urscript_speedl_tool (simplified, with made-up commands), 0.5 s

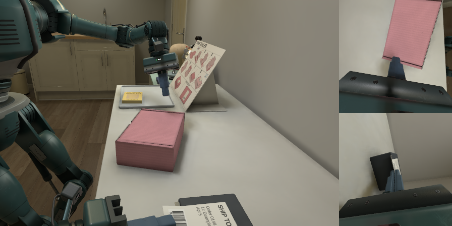R 5 299 262, 91 13 40, 13 -99 3, 0. L -5 233 732, 19 91 -37, -96 25 14, 0. Base. Camera 1179, 1 39 92, 100 -3 0

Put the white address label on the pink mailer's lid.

right: speedl(in_tool([0.013, 0.043, -0.050, 0.00, 0.00, 0.00]), a=5)
right: rq_move(255)
left: speedl(in_tool([0.000, 0.000, 0.000, 0.00, 0.00, 0.00]), a=5)
left: rq_move(253)
set_base([0.000, 0.000, 0.000])
